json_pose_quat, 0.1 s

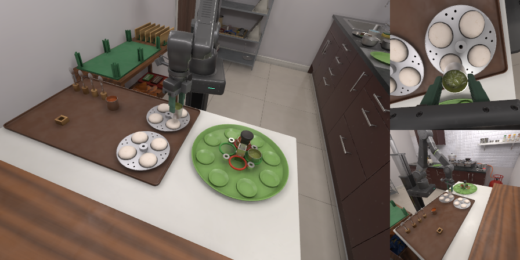R 477 -93 105, 0 -1 -100, -87 50 0, 46. Base. Camera 1092 -43 552, -74 4 -67, -4 99 10
{"arm": {"position": [0.477, -0.093, 0.105], "rotation": [0.002, 0.501, -0.866, 0.003], "gripper": 0.046}, "base": [0.000, 0.000, 0.000]}

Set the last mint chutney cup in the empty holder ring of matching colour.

{"arm": {"position": [0.508, -0.046, 0.106], "rotation": [0.001, 0.523, -0.852, -0.002], "gripper": 0.040}}
